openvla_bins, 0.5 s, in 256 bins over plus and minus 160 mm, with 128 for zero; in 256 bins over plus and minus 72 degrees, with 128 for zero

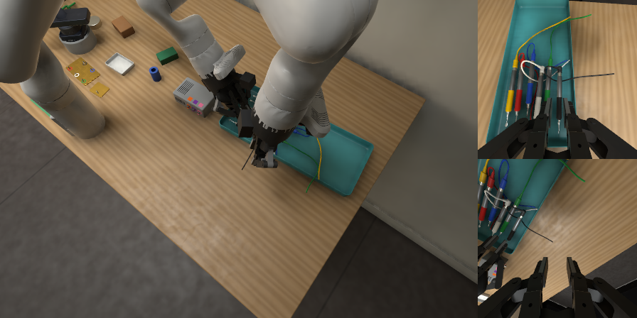R 38 -17 535, -15 40 90, 6 91 -40, 30. L 11 -120 680, 48 61 63, -55 77 -33, 17. Camera 654, -2 -40 -92

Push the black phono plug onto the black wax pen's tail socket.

128 128 128 128 128 128 89 101 63 96 128 128 128 51
